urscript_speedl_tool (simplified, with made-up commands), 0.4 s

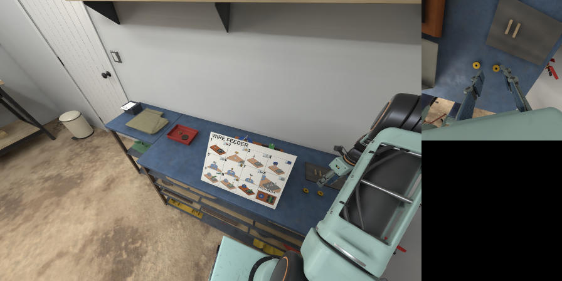R 585 655 351, 0 100 0, 98 0 22, 45. Base. Camera 1543, 0 71 70, 100 0 0

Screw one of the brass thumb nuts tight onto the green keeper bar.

speedl(in_tool([-0.043, 0.024, 0.097, -0.01, 0.00, -0.10]), a=5)
rq_move(172)
set_base([0.000, 0.000, 0.000])
